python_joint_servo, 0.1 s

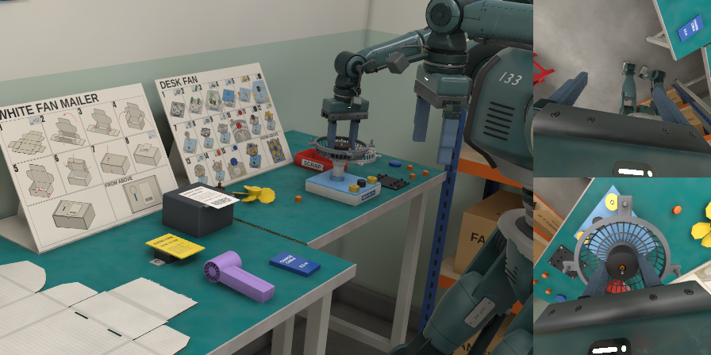R joints 50 102 -63 121 -90 76 94, 295 -452 126, -1 0 -100, 96 28 -1, 49. L joints -18 125 43 121 -51 89 -130, 329 256 345, 0 0 -100, 0 -100 0, 110. Torso joints 397. Base. Camera 768 1394 679, -14 -93 -33, -99 13 8
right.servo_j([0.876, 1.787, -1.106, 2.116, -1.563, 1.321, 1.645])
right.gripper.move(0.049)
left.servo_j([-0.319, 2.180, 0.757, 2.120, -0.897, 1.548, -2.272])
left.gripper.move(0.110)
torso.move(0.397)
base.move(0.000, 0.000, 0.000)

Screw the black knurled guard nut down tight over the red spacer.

right.servo_j([0.862, 1.792, -1.096, 2.122, -1.571, 1.315, 2.060])
right.gripper.move(0.039)
